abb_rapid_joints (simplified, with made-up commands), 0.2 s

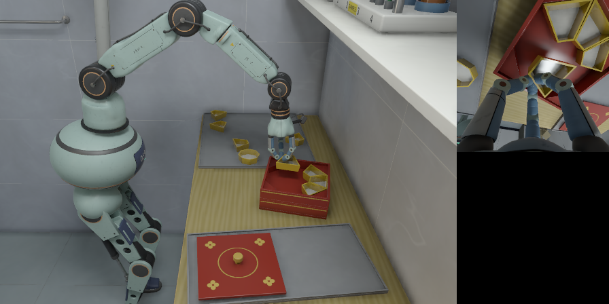R joints 12 44 80 -1 44 85, 596 -132 121, 9 -5 -99, -10 -99 4, 0, tips 0 -6 145, 8 5 146, -5 2 146. Torso joints 304. Base. Camera 392 -1236 773, 2 87 -50, 100 -1 1
MoveAbsJ [11.5,44.1,80.4,-1.1,43.9,84.9], v10, fine, tool0;
g_MoveTo 0.0;
Set_thumb [0.0,-6.4,145.3];
Set_index [8.4,4.8,146.3];
Set_middle [-5.4,2.3,145.9];
Set_torso [304.1];
Set_base [0.0,0.0,0.0];

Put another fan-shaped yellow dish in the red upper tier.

MoveAbsJ [16.9,47.0,74.8,-0.4,46.5,79.6], v400, fine, tool0;
g_MoveTo 25.0;
Set_thumb [0.0,14.4,131.6];
Set_index [-19.3,-11.1,123.5];
Set_middle [21.5,-12.5,122.1];
